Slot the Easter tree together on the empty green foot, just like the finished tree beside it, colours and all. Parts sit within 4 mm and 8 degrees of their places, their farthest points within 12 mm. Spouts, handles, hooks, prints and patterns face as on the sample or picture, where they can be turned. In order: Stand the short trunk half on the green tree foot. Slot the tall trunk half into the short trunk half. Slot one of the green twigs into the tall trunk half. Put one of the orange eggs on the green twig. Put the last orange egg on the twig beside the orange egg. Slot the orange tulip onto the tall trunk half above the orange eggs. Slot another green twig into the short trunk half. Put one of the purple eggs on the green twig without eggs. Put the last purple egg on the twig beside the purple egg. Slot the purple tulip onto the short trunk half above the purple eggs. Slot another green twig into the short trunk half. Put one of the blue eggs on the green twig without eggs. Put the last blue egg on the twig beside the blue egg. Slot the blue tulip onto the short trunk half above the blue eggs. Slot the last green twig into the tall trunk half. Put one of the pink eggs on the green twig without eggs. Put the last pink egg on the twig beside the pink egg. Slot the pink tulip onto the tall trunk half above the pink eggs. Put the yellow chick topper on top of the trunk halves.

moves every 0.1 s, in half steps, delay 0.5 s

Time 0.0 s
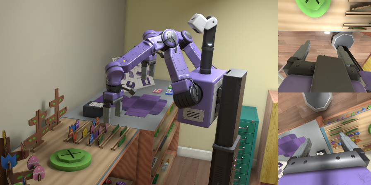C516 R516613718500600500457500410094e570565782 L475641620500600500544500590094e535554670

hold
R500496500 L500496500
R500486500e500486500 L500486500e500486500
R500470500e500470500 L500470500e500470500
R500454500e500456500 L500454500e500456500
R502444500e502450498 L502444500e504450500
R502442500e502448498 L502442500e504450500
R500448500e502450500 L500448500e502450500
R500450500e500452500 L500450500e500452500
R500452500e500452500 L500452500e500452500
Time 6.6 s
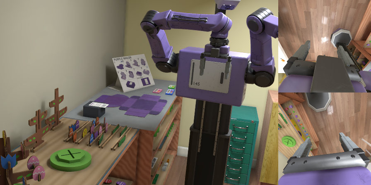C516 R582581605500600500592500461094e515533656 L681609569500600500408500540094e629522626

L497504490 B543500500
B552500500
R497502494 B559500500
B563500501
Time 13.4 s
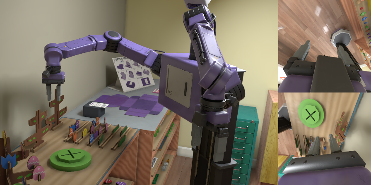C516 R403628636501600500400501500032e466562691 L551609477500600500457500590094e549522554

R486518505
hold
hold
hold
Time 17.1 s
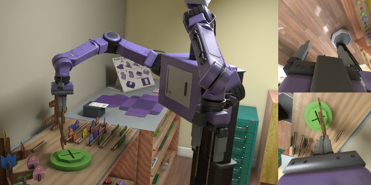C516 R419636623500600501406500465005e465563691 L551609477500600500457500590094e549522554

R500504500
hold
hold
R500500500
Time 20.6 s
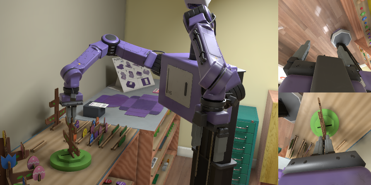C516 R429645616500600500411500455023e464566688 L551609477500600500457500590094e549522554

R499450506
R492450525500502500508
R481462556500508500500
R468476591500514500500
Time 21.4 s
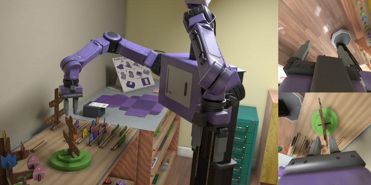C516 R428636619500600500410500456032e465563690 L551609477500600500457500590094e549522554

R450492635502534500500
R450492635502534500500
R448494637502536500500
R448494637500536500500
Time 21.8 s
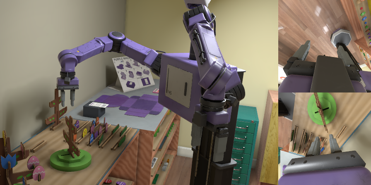C516 R419633640500600499406500467032e471563703 L551609477500600500457500590094e549522554

R448492637500534502500
R450492635502532502500
R450492635502530500500
R449492633502528500500
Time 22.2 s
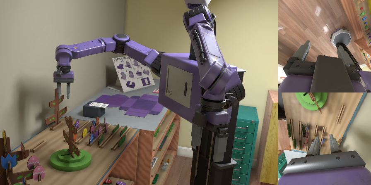C516 R410632666500600500401500488032e477567714 L551609477500600500457500590094e549522554

R451492627502524500500
R456496612502518502500
R465504587502512502500
R475510558
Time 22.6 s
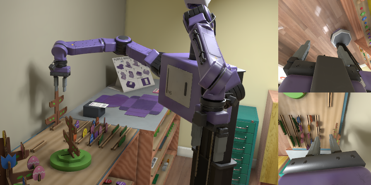C516 R400631691500600499401500510032e480570718 L551609477500600500457500590094e549522554

R487512529
R493510511
hold
R500502500
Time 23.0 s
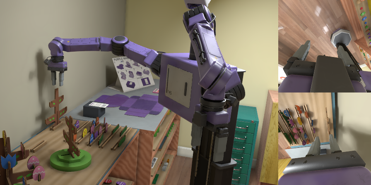C516 R392630714500600499403501525032e476570714 L551609477500600500457500590094e549522554

hold
hold
R500514500500502500500
R500530500
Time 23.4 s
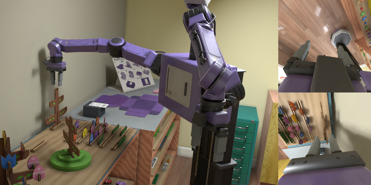C516 R389632720500600500403500526032e473572711 L551609477500600500457500590094e549522554

R500544500
R500546500
R500538500
R500524500
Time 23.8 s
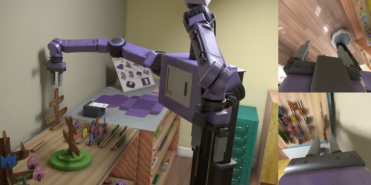C516 R389632720500600500404500526032e473572711 L551609477500600500457500590094e549522554

R500512500
R500504500500500500468
R500500500
R500500500
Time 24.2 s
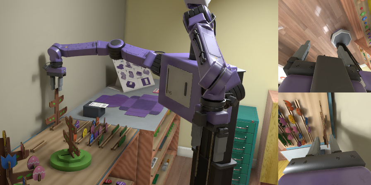C516 R389640720500600500404500527032e472575711 L551609477500600500457500590094e549522554

hold
R500498500
R500486500
R500468500
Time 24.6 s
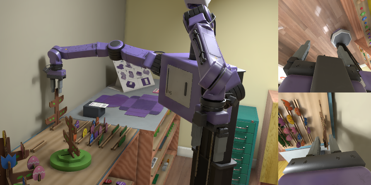C516 R389642720500600500404500527015e472576710 L551609477500600500457500590094e549522554

R503438494500502500500
R507414483502506500500
R518402454502510500500
R530406425500516500500
R539420398500520500500
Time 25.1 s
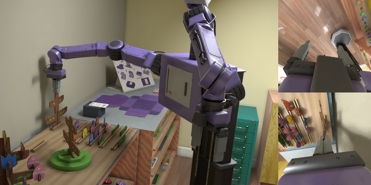C516 R389642720500600500404500527006e472576710 L551609477500600500457500590094e549522554

R544436384500524498500
R545446378500528498500
R545450376498530498500
R545448374498532498500
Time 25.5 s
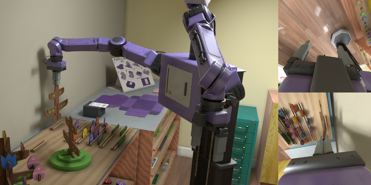C516 R390628716500600501405500530006e474570712 L551609477500600500457500590094e549522554

R545448376500534498500
R547448375500534498500
R547450375500534500500e487476471
R545450376498534500500
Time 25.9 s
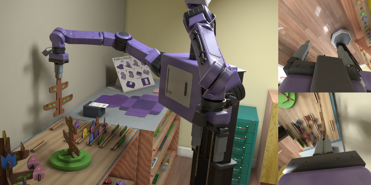C516 R398614696499600501410499544006e480564716 L551609477500600500457500590094e549522554

R545450376498534500500
R545450376498532498500
R545450376500530498500
R545448376500528500500
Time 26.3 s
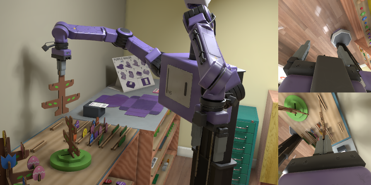C516 R406605673500600501422499562006e479558713 L551609477500600500457500590094e549522554

R545450378500524500500
R541454390500520500500
R536462405498514500500
R528478427498510500500
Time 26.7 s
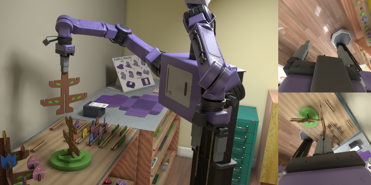C516 R415595650500600501437500578006e477553705 L551609477500600500457500590094e549522554

R520492448
R510502471
R503506488
R500508498
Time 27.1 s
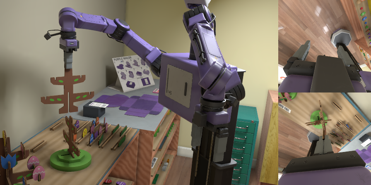C516 R424586627500600501451499587006e474546692 L551609477500600500457500590094e549522554

R500504502500502500500
hold
R500500500500500500500
R500500500
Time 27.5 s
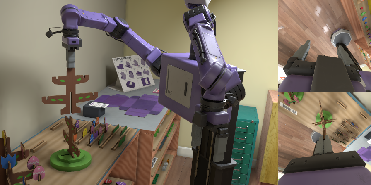C516 R428583616500600501455499589006e473544684 L551609477500600500457500590094e549522554

hold
hold
R502506502
R504512504
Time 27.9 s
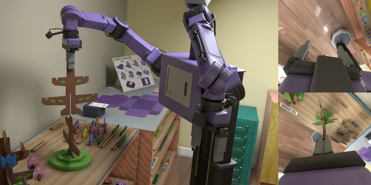C516 R428584616500600500456500590006e473544684 L551609477500600500457500590094e549522554

R504518504
R502516502
R500514502
R500510500
R500506500
hold
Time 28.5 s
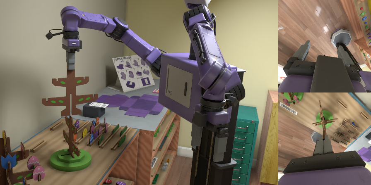C516 R428585616500600500455500589006e473545685 L551609477500600500457500590094e549522554

hold
hold
R500514500
R500526500
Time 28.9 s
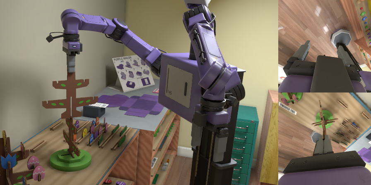C516 R428588616500600500455500589006e472546686 L551609477500600500457500590094e549522554

R500540500498500500500
R500548502
R498552502
R500554502
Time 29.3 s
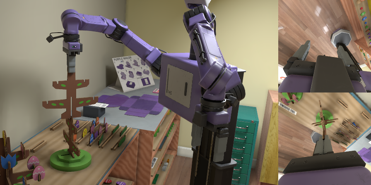C516 R428588616500600500455500589006e472546686 L551609477500600500457500590094e549522554

R500554500500500500500
R500554500
R500554500500498500500
R500552502
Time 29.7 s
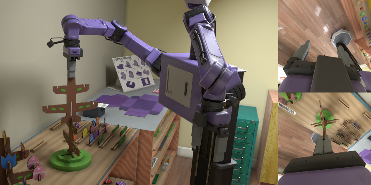C516 R429594616499600500455500589006e471548688 L551609477500600500457500590094e549522554

R500544502
R500534502
R500528500
R500524500500500500500
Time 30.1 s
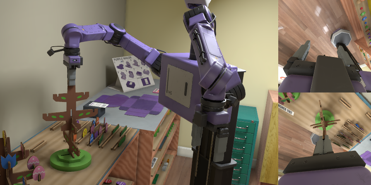C516 R429603616499600499455500589006e470552690 L551609477500600500457500590094e549522554

R500520500
R498516500
hold
hold
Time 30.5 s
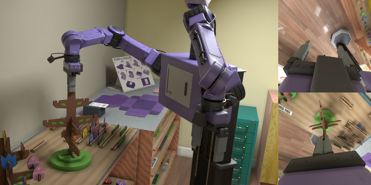C516 R429610616499600499454500589006e469555691 L551609477500600500457500590094e549522554

hold
R500514500
R498524500
R498534500
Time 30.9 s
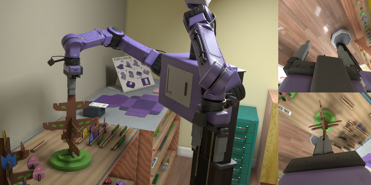C516 R429613616499600499454500589006e468556691 L551609477500600500457500590094e549522554

R498540500
R498546500
R498552500
R498552500
R498552500
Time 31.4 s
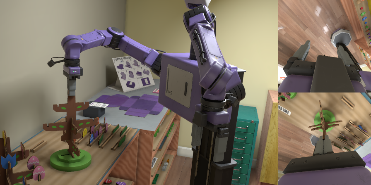C516 R429615616499600499454500589006e468557691 L551609477500600500457500590094e549522554

R498550500
R498548500
R500540500
R500534500
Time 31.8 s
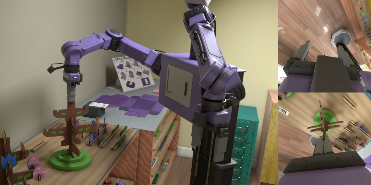C516 R429622616499600499454500589006e467560691 L551609477500600500457500590094e549522554

R500530500
R498528500
R498526500
R498522500
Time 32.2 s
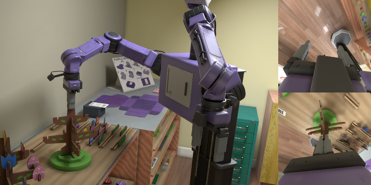C516 R429630616499600499455500589006e465563691 L551609477500600500457500590094e549522554

hold
hold
R500506500
R500502500
